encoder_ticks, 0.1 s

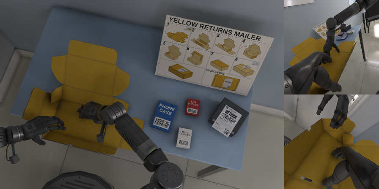R joints 63 36 -77 92 88 -53 -38, 454 -57 796, 1 1 -100, 10 100 2, 89, tips 15 -5 124, 21 98 125, 4 99 125, -13 99 122, -28 99 105. L joints 31 53 -52 137 39 -51 35, 340 65 871, 5 -33 -94, -74 62 -26, 88, tips 15 5 124, 21 -98 125, 4 -98 125, -12 -98 122, -28 -98 106. Torso joints 276. Base. Camera 189 -330 2082, 31 7 -95, 24 -97 1
2770,2460,1166,3100,3049,1442,1613,89,15,-5,124,21,98,125,4,99,125,-13,99,122,-28,99,105,2397,2647,1459,3602,2494,1470,2445,88,15,5,124,21,-98,125,4,-98,125,-12,-98,122,-28,-98,106,276,0,0,2048

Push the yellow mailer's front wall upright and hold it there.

2767,2457,1159,3093,3043,1439,1616,87,17,-4,125,21,98,125,4,96,127,-13,99,122,-28,99,105,2400,2614,1429,3566,2461,1427,2476,88,15,5,125,21,-97,125,4,-98,125,-12,-98,122,-28,-99,105,274,0,0,2048
